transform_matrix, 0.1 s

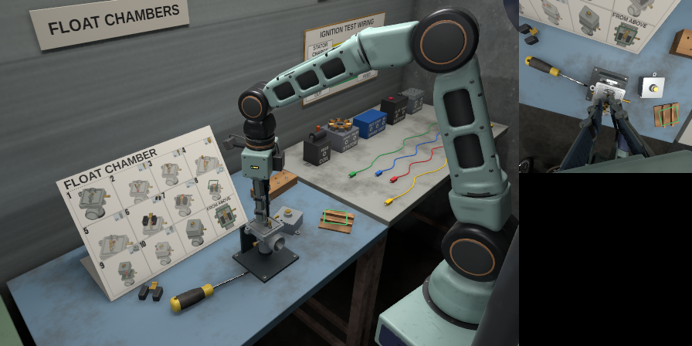R 433 200 151, 0 0 -100, 64 -76 0, 16. Base. Camera -198 622 719, 71 -47 -52, -56 -82 -3
matrix: 0.764 0.645 -0.003 0.433 0.645 -0.764 -0.004 0.200 -0.005 0.001 -1.000 0.151; gripper: 0.016
base: 0.000 0.000 0.000

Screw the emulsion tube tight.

matrix: 0.475 0.880 -0.002 0.431 0.880 -0.475 -0.005 0.203 -0.005 0.001 -1.000 0.151
